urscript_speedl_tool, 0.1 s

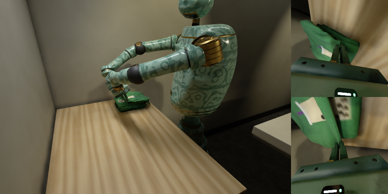R -210 461 1148, 28 89 36, -83 41 -37, 5. L -137 463 1003, 29 88 36, -83 42 -37, 6. Base. Camera 560, 0 40 92, 100 0 0

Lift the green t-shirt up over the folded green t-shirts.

speedl(in_tool([-0.001, 0.048, 0.003, 0.04, 0.00, 0.00]), a=5) # right
rq_move(255) # right
speedl(in_tool([-0.004, 0.047, 0.003, 0.04, -0.01, -0.01]), a=5) # left
rq_move(242) # left
set_base([0.000, 0.000, 0.00])
